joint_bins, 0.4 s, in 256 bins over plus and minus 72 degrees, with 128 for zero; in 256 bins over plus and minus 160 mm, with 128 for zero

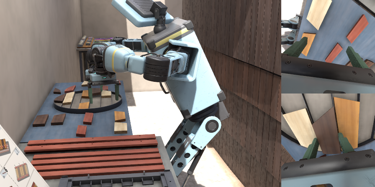R joints 114 42 -93 109 87 -87 -23, 476 -183 46, 0 0 -100, 100 0 0, 55. L joints 126 70 -92 121 97 -95 -24, 417 333 132, 0 0 -100, 97 25 0, 110. Torso joints 415. Base. Camera 378 1873 583, -8 -96 -27, -100 9 -2

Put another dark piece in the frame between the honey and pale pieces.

127 129 128 128 127 129 127 106 128 128 128 128 128 128 128 255 128 128 128 128
